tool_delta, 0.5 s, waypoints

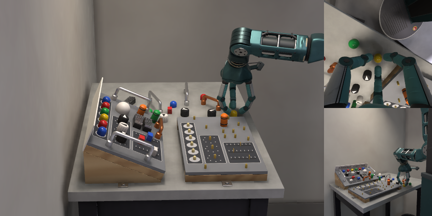R 226 658 1521, 1 100 0, 2 0 -100, 29, tips 0 -23 152, 20 12 152, -20 12 152. Base. Camera 1546, 0 40 92, 100 -1 0

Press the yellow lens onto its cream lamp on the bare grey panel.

R499500509500500500474t500510500i493496500m507496500 B500500500
